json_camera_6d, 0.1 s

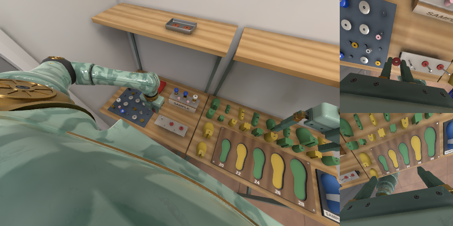R 402 75 349, 0 51 86, 84 46 -28, 110. L -86 -18 636, 0 50 86, 90 38 -22, 23. Base. Head 32 59. Camera 631, 0 -51 -86
{"right": {"position": [0.402, 0.075, 0.349], "rotation": [0.537, -0.724, 0.432, 0.843, 0.461, -0.275], "gripper": 0.110}, "left": {"position": [-0.086, -0.018, 0.636], "rotation": [0.445, -0.775, 0.449, 0.895, 0.385, -0.224], "gripper": 0.023}, "base": [0.000, 0.000, 0.000], "head": [0.566, 1.034]}

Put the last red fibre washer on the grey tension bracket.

{"right": {"position": [0.402, 0.075, 0.349], "rotation": [0.537, -0.725, 0.431, 0.843, 0.462, -0.275], "gripper": 0.110}, "left": {"position": [-0.055, 0.000, 0.622], "rotation": [0.445, -0.771, 0.456, 0.896, 0.383, -0.227], "gripper": 0.013}, "base": [0.000, 0.000, 0.000], "head": [0.566, 1.034]}
